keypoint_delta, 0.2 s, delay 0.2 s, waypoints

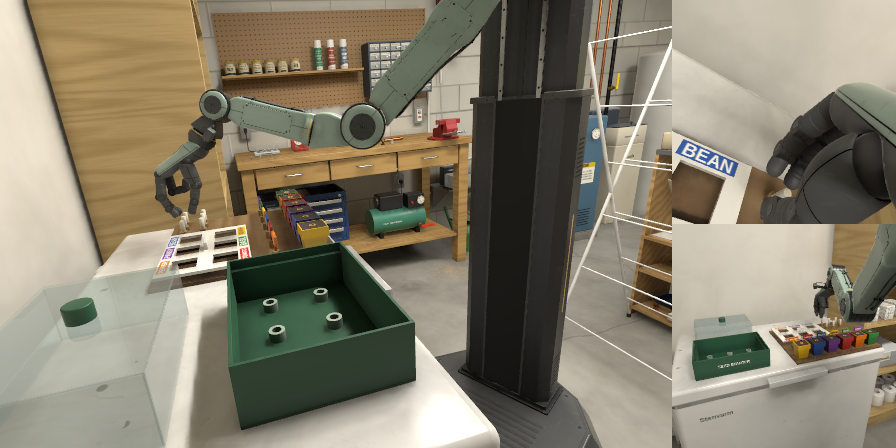R -393 212 889, 1 100 0, -100 1 -10, 18, tips 20 38 149, 30 75 150, 8 75 150, -14 48 79. Base. Camera 297, -2 30 95, 100 8 0

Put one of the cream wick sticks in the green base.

R486510523492500499501499501t500500500i500500500m500500500r500500500 B500500500
